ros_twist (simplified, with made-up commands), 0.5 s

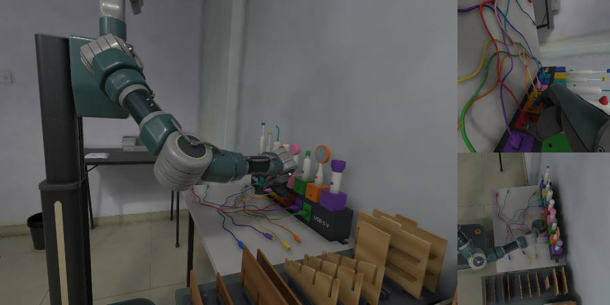R 629 -170 66, 65 7 -76, -10 99 1, 14, tips 15 25 124, 15 67 125, 7 43 71, -10 41 64, -21 39 57. Base. Camera 153 -821 355, 35 92 -17, 94 -34 6

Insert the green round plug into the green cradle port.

twist: {linear: {x: -0.066, y: 0.046, z: 0.050}, angular: {x: 0.31, y: 0.26, z: -0.52}}
gripper: {position: 0.012}
thumb: {thumb_x: 0.000, thumb_y: 0.002, thumb_z: 0.000}
index: {index_x: 0.000, index_y: 0.000, index_z: 0.000}
middle: {middle_x: -0.002, middle_y: 0.000, middle_z: 0.003}
ring: {ring_x: 0.000, ring_y: -0.001, ring_z: 0.002}
little: {little_x: 0.000, little_y: 0.000, little_z: 0.002}
cmd_vel: {linear: {x: -0.001, y: 0.000}, angular: {z: -0.001}}
